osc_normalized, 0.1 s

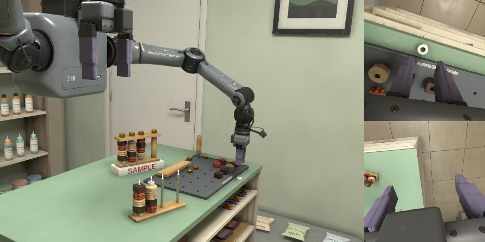R 511 -428 515, 0 0 -100, 0 -100 0, 94. L 541 470 89, -1 -1 -100, 2 -100 1, 34. Base. Camera 926 -976 563, -41 89 -20, 90 43 4

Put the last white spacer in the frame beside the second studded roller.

[0.000, 0.000, 0.000, 0.000, 0.000, 0.000, -1.00, 0.000, 0.004, -0.071, 0.000, 0.000, 0.000, 0.28, 0.000, 0.000, 0.000]
